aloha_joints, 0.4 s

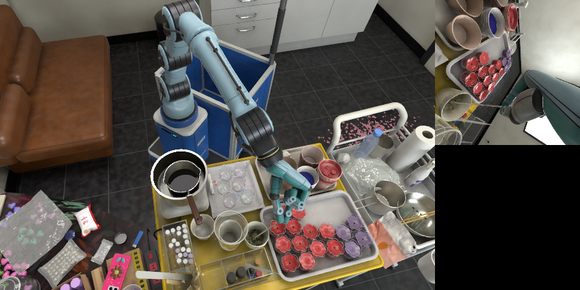R joints -59 17 4 80 19 30 -103, 665 706 1061, 73 33 -60, -57 78 -26, 0, tips 19 47 148, 20 61 150, 7 54 74, -12 51 67, -26 50 61. Camera 979 690 1784, -48 -29 -83, -53 85 0
[-1.036, 0.304, 0.065, 1.395, 0.330, 0.530, -1.804, 0.00, 0.019, 0.047, 0.148, 0.020, 0.061, 0.150, 0.007, 0.054, 0.074, -0.012, 0.051, 0.067, -0.026, 0.050, 0.061]

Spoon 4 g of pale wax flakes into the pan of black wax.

[-1.071, 0.323, 0.065, 1.389, 0.195, 0.524, -1.710, 0.00, 0.020, 0.061, 0.143, 0.022, 0.046, 0.143, 0.007, 0.053, 0.075, -0.012, 0.051, 0.066, -0.026, 0.050, 0.061]
